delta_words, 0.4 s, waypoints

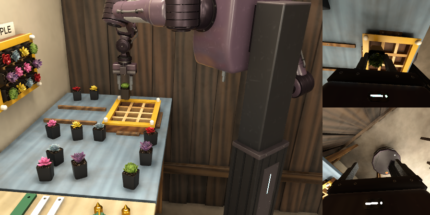R 372 439 1358, 0 100 0, 84 0 -55, 110. L -166 482 1362, 0 100 -1, 100 0 -9, 45. Base. Camera 1411, 1 40 92, 100 -2 0

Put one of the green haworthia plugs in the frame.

R near 1 L left 2 away 3 tipaway 0 close 3 B500500500
